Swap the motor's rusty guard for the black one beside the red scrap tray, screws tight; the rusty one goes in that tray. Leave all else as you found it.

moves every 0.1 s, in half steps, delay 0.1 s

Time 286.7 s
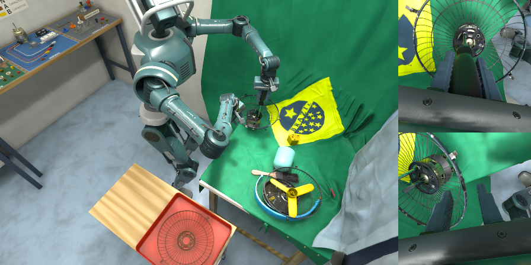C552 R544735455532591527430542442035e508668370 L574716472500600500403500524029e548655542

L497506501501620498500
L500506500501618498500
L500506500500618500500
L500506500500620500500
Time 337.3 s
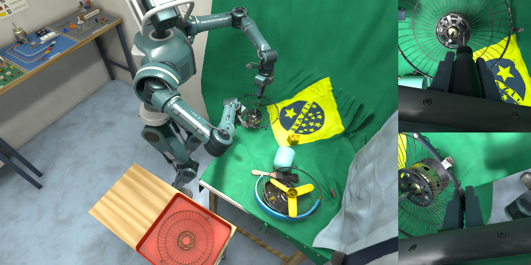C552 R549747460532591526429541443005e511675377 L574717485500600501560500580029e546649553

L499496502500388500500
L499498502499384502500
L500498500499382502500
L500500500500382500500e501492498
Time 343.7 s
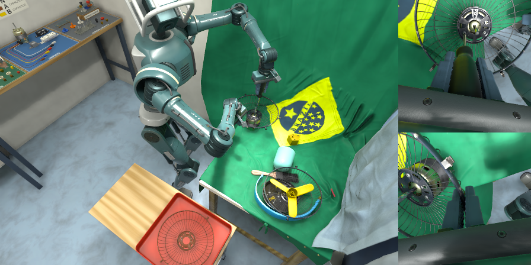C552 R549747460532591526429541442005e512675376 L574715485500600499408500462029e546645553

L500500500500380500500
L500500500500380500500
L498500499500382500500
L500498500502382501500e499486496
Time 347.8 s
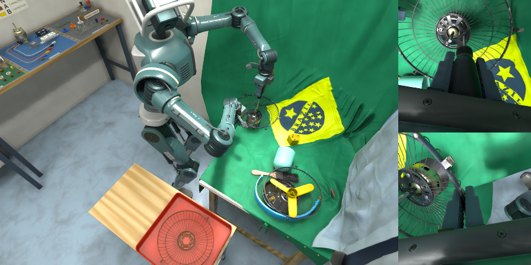C552 R549747460532591526429541443005e512675377 L574717485500600500560500580029e546649553

L500496500500388500500e500490500
L499500502499384502500
L500498500499382502500
L499500502502382501500
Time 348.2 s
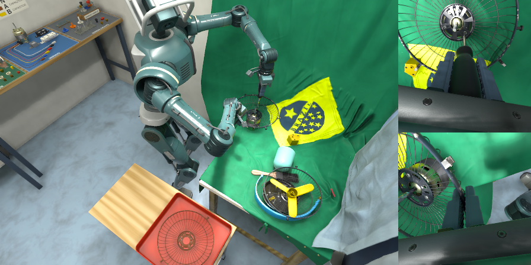C552 R549747460532591526429541442005e512675377 L574716485500600500483500599029e546647554

L500498500502382501500e499486496
L498500499500382500500
L500498500500382500500
L499498502499382502500
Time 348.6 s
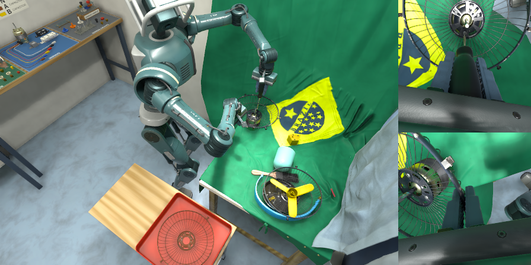C552 R549747460532591526429541443005e511675376 L574716485500600500412500548029e546646553

L499498502499380502500
L498500499502382501500
L498500499502382501500
L500500500500382500500
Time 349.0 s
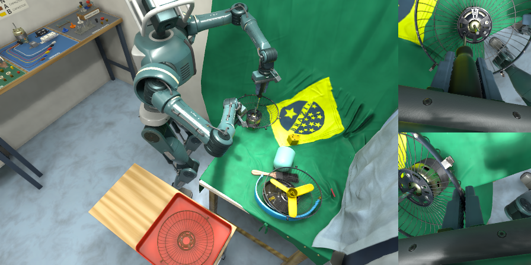C552 R549747460532591526429541442005e512675377 L574716485500600500408500462029e546645553

L500500500500382500500e499484496
L500500500502382501500
L500498500502382501500
L498500499499382502500
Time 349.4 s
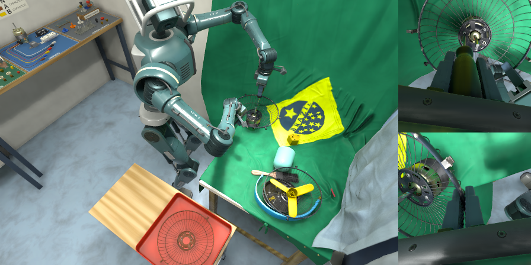C552 R549747460532591526429541442005e512675377 L574716485500600500472500404029e546642552

L498498499499382502500
L500498500500380500500
L500500500502382501500
L500502500502388501500
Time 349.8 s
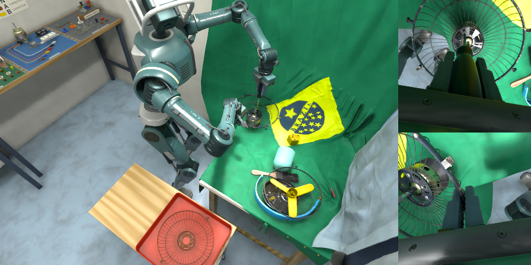C552 R549747460532591526429541442005e511675377 L574716485500600500558500419029e546641552

L501504498500406500500e500492494
L500508500500482500500
L499510502500564500500
L500508500498604499500
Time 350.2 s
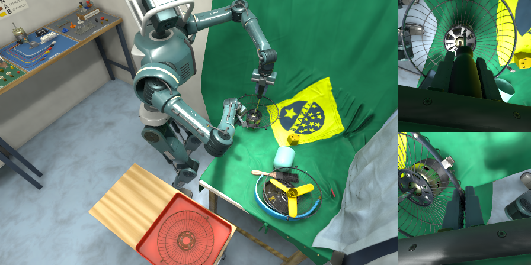C552 R549747460532591526429541442005e512675377 L574717485500600500592500461029e546640551

L500506500498614499500
L498506499498618499500e501510503
L497506501498620499500
L497506501498620499500
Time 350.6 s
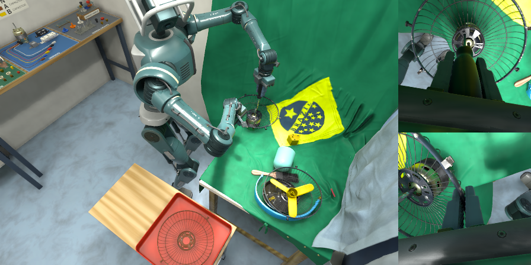C552 R549747460532591526429541443005e511675377 L574717485500600500534500406029e546642552

L500506500500620500500
L500506500500620500500
L499506502500620500500e499504502
L499506502498620499500
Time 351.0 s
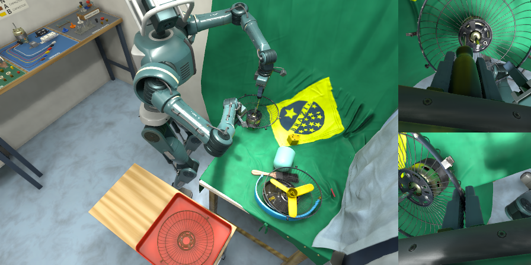C552 R549747460532591526429541443005e511675377 L574717485500600500447500415029e546644552

L499506502498620499500
L499506502500620500500
L500506500500620500500
L500506500500620500500
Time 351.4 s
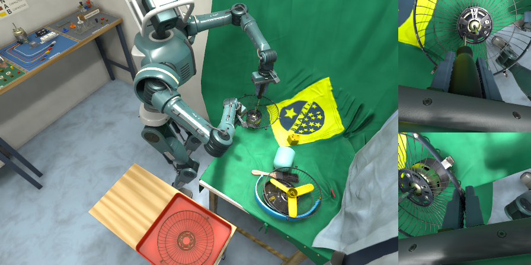C552 R549747460532591526429541443005e512675377 L574717485500600500401500488029e546646553

L500506500500620500500e500502500
L499506502498618499500
L499506502498620499500
L500506500500620500500
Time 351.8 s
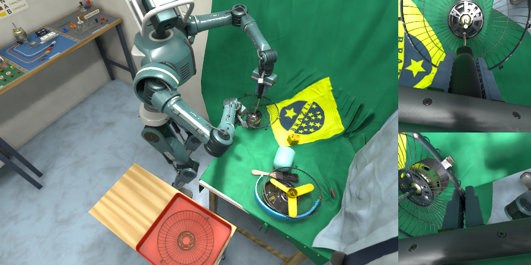C552 R549747460532591526429541443005e512675377 L574717485500600500429500570029e546647553

L500506500500620500500
L500506500498620499500
L500506500498618499500e500500500
L500504500498606499500
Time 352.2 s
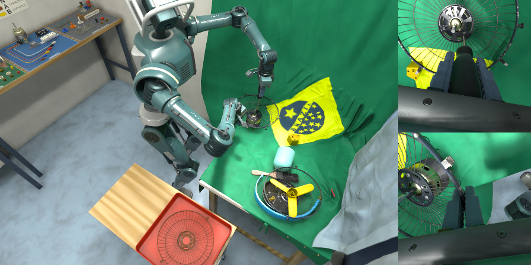C552 R549747460532591526429541443005e512675377 L574717485500600500511500599029e546649553

L500504500500590500500
L500502500500554500500
hold
L500502500498504499500
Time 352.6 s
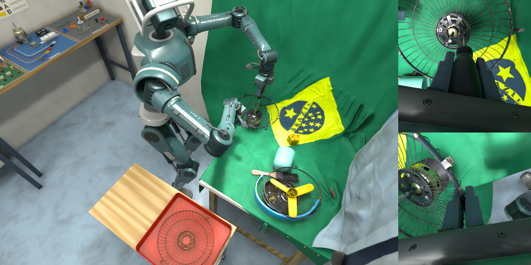C552 R549747460532591526429541443005e511675377 L574717485499600501567500574029e546648553

hold
hold
L500492500
L500484500500496500500
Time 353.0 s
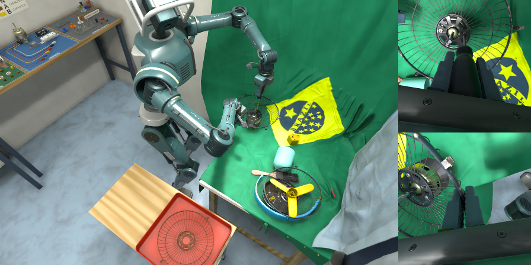C552 R549747460532591526429541443005e512675377 L574717485500600500568500573029e546648553

L500478500500476500500
L498480499500452500500
L500488500500426500500
L500496500500410500500
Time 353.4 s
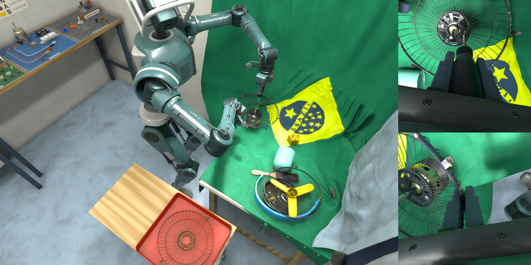C552 R549747460532591526429541442005e512675377 L574714485500600500553500585029e546647553

L500498500502402501500
L500498500502400501500
L500498500500400500500e500490500
L499498502500400500500
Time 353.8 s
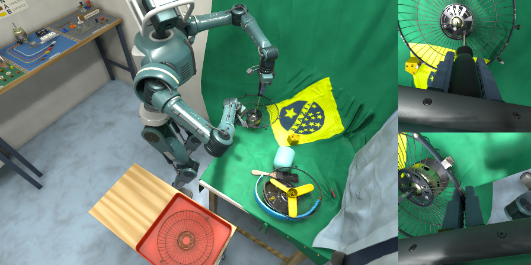C552 R549747460532591526429541442005e512675377 L574713485500600501484499599029e546646553

L499498502500400500500
L500500500500400500500
L500498500500400500500e499490497
L500498500500400500500
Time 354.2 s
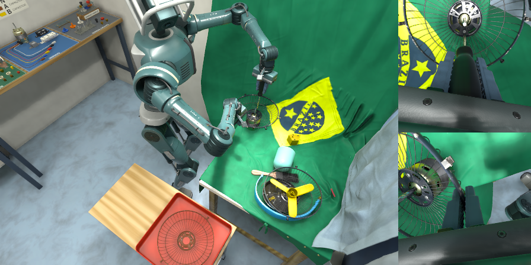C552 R549747460532591526429541442005e511675377 L574713485500600500421500561029e546644553

L500496500500400500500
L500496500500400500500
L498498499501400503500
L498498499501398503500e499488496
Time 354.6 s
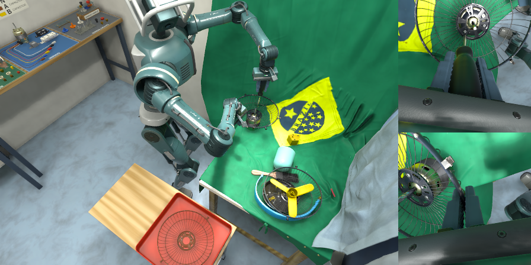C552 R549747460532591526429541442005e512675377 L574712485500600500401500489029e546642553

L500498500500398500500
L500498500501400498500
L499498502502400501500
L500498500502400501500
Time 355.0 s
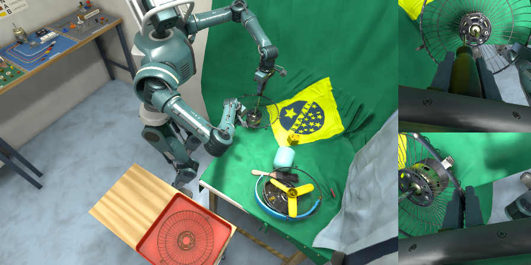C552 R549747460532591526429541442005e511675377 L574712485500600500436500423029e545640552

L500500500500400500500e497484495
L500498500500400500500
L500496500500400500500
L500498500502400501500
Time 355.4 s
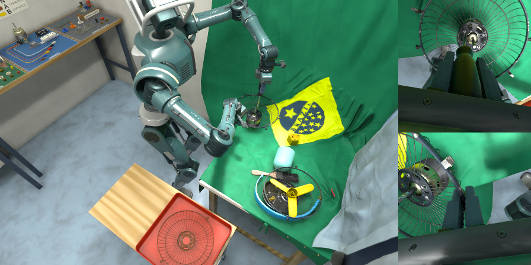C552 R549747460532591526429541443005e511675377 L574712485500600500506500400029e545637552

L497498501501400503500
L500498500500398500500
L500498500500400500500
L500498500500404500500
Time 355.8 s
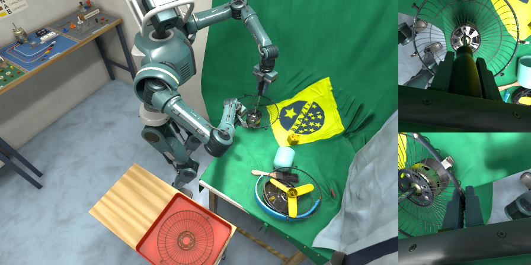C552 R549747460532591526429541442005e512675377 L574712485500600500574500432029e545635551

L500498500502422501500
L499498502502444501500
L499500502500470500500
hold
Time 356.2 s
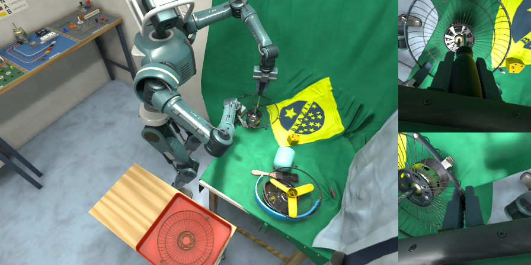C552 R549747460532591526429541442005e512675377 L574711485500600501599500485029e544633550

hold
L499506497
L498514499
L500518500
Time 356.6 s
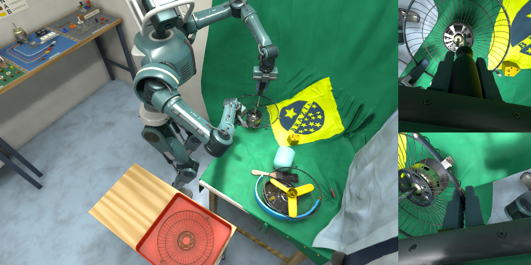C552 R549747460532591526429541442005e512675377 L574712485500600500599500489029e544634550

L500516500
L500514500
L500512500500504500500
L500512500500530500500
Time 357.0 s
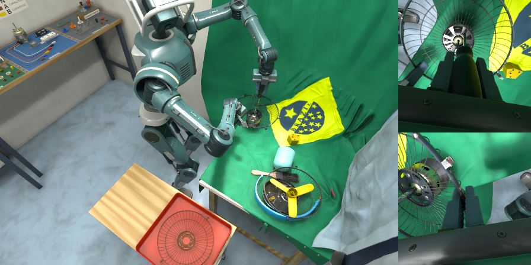C552 R549747460532591526429541442005e512675377 L574716485500600500599500489029e545635549

L500512500500562500500
L500506500498586499500e501506503
L497506501498602499500
L497506501498610499500
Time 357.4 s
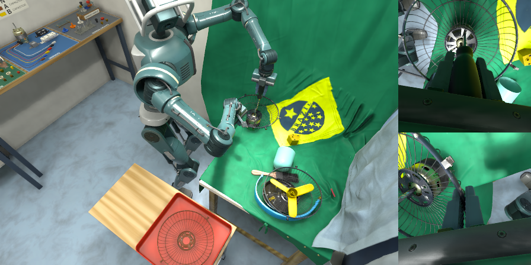C552 R549747460531591526429541443005e512675377 L574717485500600500587500450029e545637549

L498506499500612500500
L498506499500612500500
L499506502498612499500
L499510502497612501500
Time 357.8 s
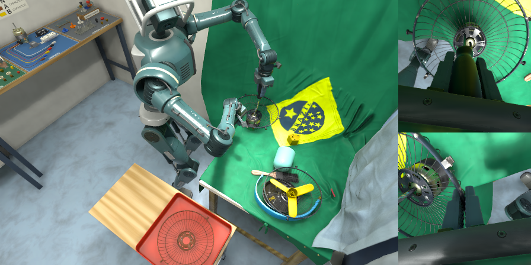C552 R549747460532591526429541443005e512675377 L574717485501600501521501402029e546640550

L499516502498612499500e501512503
L497520501500610500500
L497524501500610500500
L499530502498612499500
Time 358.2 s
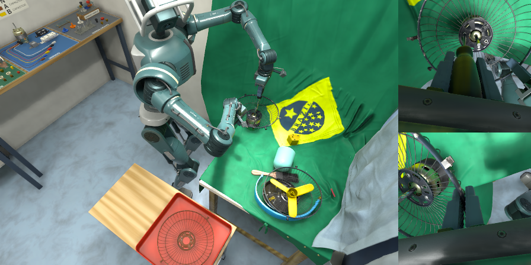C552 R549747460532591526429541443005e512675377 L574717485501600500442500419029e546642551

L499534502498612499500
L499536502498612499500
R502498501503498497500 L499536502498610499500e501518503
L501536503498612499500
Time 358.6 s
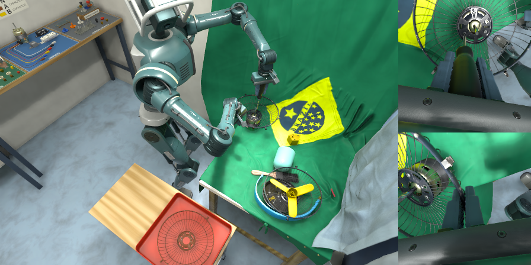C552 R549747460532591526429541443005e512675377 L574717485501600500401501489029e546644552

L501536503498612499500
R502500501 L501536503498614499500
L501536503498614499500
L499536502498610499500
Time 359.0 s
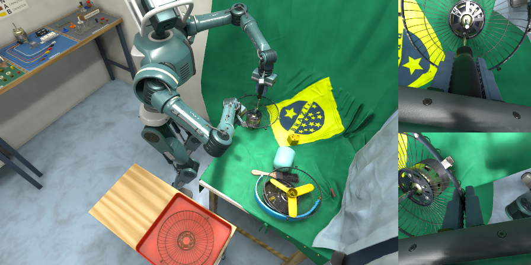C552 R549747460532591526429541443005e511676376 L574717485500600500425500566029e546645552

L499536502498606499500e501516503
L499536502498592499500e502516501
L499536502498574499500e502518501
L499536502500546500500e500514500
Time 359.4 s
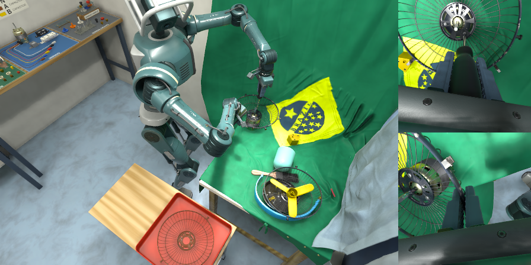C552 R548747460532591526429542444005e511675377 L574717485500600500487500599029e546646553

L499536502500522500500e502516501
hold
hold
hold
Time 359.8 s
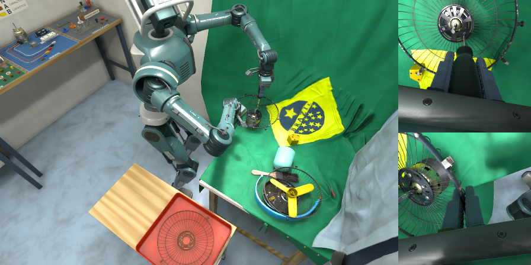C552 R548746460532591526428541444005e511675377 L574717485500600500504500600029e546646552

L499526502
L499516502
L499500502
L499484502500500500500
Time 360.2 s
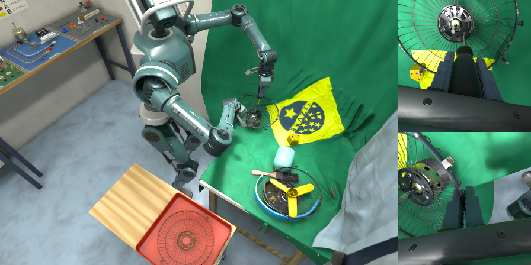C552 R548747460532591526429542444005e511675377 L574717485500600500506500600029e546646553

L501474498500474500500
L502478494500444500500
L504488493499422502500
L505494491499406502500
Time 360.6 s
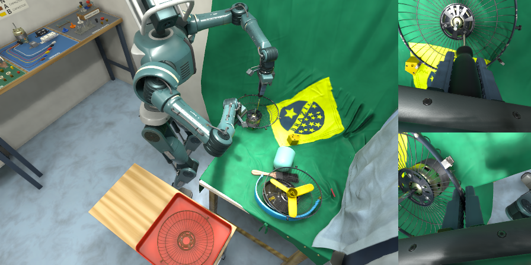C552 R549747459532591526429541443005e511675377 L574714485500600500486500599029e546644553

L505498491502400501500
L503500491502400501500e501486485
L503498491500400500500
L503498491500400500500
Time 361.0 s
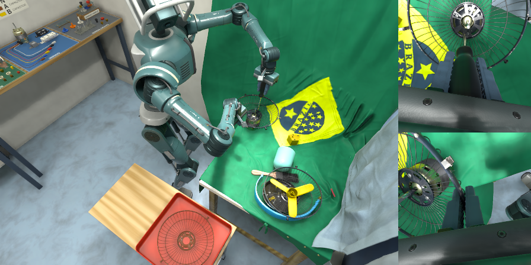C552 R549747459532591526429542443005e511675377 L575713483499600500423500564029e546643550

L503498492500400500500
L501498490500400500500
L501498490501400503500
L501500492501400503500
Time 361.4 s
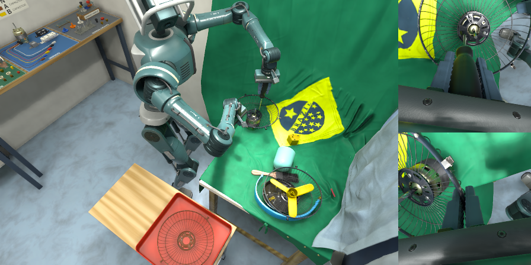C552 R549747459532591526429542443005e511675377 L576712481500600499400500493029e546641548

L501500492500400500500
L499498491500400500500
L499498491502398501500e498482487
L499498491502398501500
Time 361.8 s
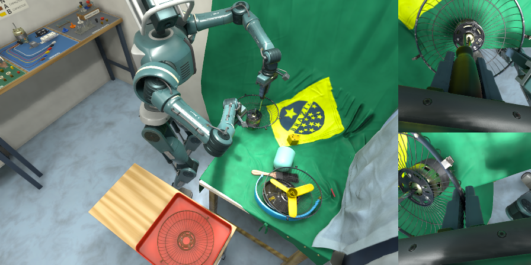C552 R549747459532591526429542443005e511675377 L576712479500600499432499426029e547640546

L499498489500400500500
L497498491499400502500
L496498492499398502500
L497498491502398501500
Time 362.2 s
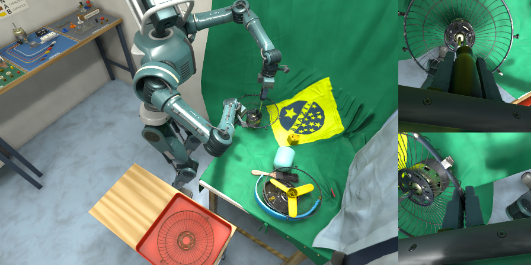C552 R549747459532591526429542443005e511675377 L575712476500600499502499400029e546637543

L497498491502400501500
L497498491501400503500
L496498492499400502500
L494498492500404500500e496480486
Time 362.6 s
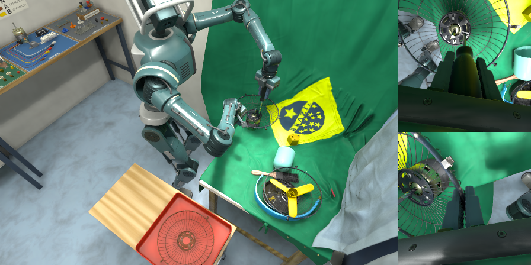C552 R549747460532591526429542443005e511675377 L575712474499600500571500430029e546635540

L494498492502422501500e495480484
L496498494502444501500
L499500497500470500500
hold
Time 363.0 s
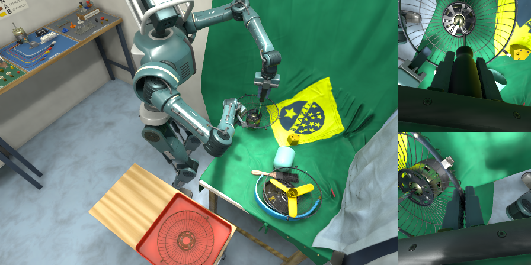C552 R549747460532591527429542443005e511675377 L574711473500600500598500481029e545631537

hold
L499506502
L499514502
L500518500
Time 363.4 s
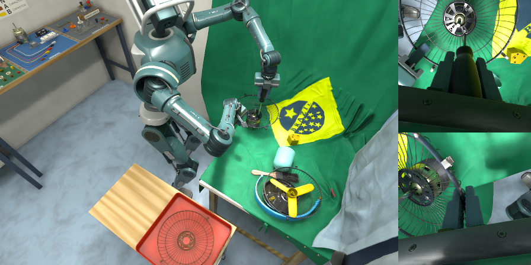C552 R549747460532591526429542443005e511675377 L574712473500600500599500485029e545631537

L498518499
L498514499
L500512500500504500500
L502512501500530500500
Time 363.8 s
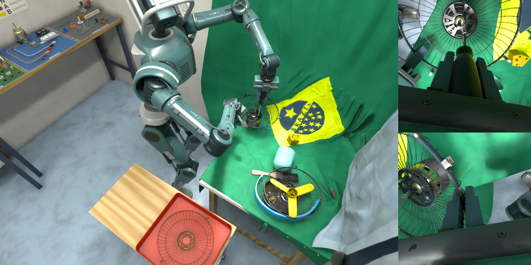C552 R549747460532591526429542443005e511675377 L574716473500600500599500485029e546633537

L500512500498560499500
L500506500498584499500
L500506500500600500500
L500506500500606500500
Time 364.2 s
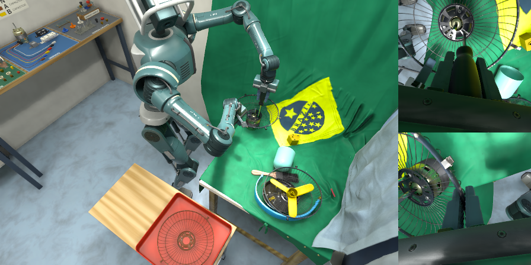C552 R549747460532591526429542443005e511675377 L574717473500600500585500447029e546636538

L498506499498606499500
L498506499498608499500
L498508499500608500500
L500512500500608500500e501512503
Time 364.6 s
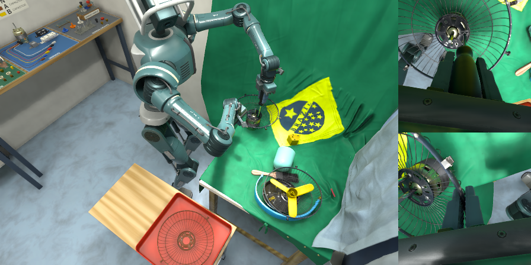C552 R549747460532591526429542443005e511675377 L574717472500600500521500402029e547639539

L499516502498608499500e503516503
L497522501498606499500e503520505
L497526501498606499500e503522503
L499530502500608500500e502520501
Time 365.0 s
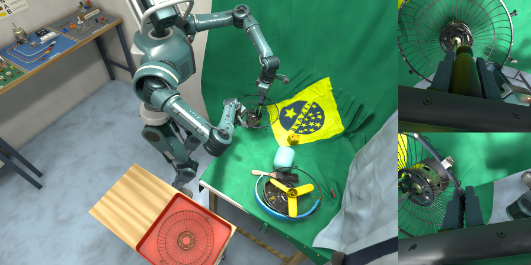C552 R549747460532591527429542443005e511675377 L574717472500600500444500417029e547641539

L499534502500608500500
L499536502498606499500
L499536504498606499500
L499536504498608499500
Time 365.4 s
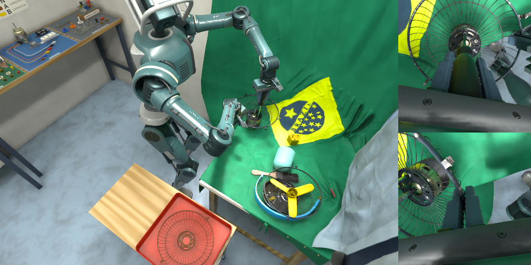C552 R549747460532591527429542443005e511675377 L574717472500600500401500483029e547643539

L499536502498608499500
L499536502498610499500
L499536502499610497500e501516503
L499536502499608497500
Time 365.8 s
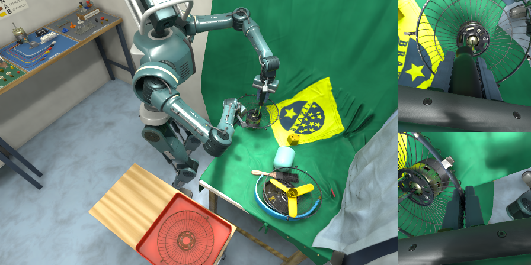C552 R548747460532591527429542444005e511675377 L574717472500600500419500558029e548645540

L499536502500606500500
L501536503500592500500
L499536502498574499500
L499536504498546499500
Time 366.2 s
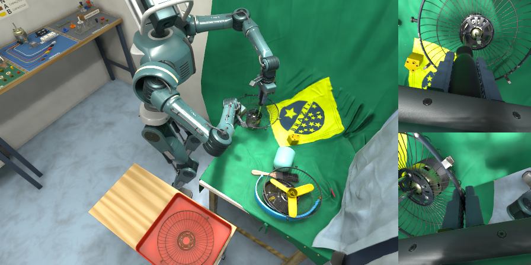C552 R549747460532591527428542444005e511675377 L574717472500600500477500597029e548646540

L499536502501522498500
hold
hold
L499526504500508500500
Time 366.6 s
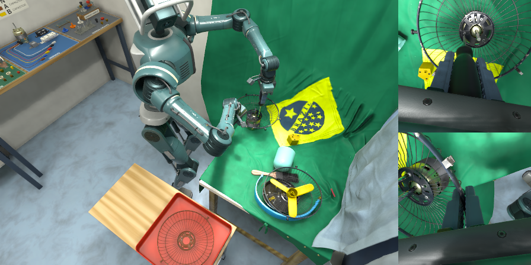C552 R548747460532591527428542444005e511675377 L574717472500600500494500600029e548646541

L499514504
L499498502500506500500
L499480502500496500500
L496474501500466500500
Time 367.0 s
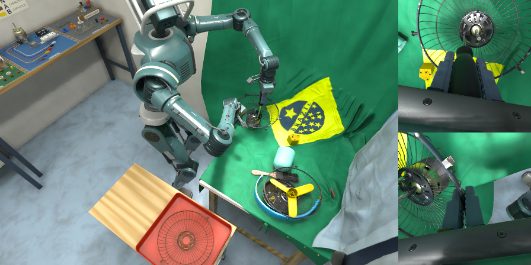C552 R549747460532591526429542443005e511675377 L574717473500600499496501600029e548646542

L491480501500436500500
L489490501502414501500e498482499
L489496501501400503500e498482499
L487498500499396502500
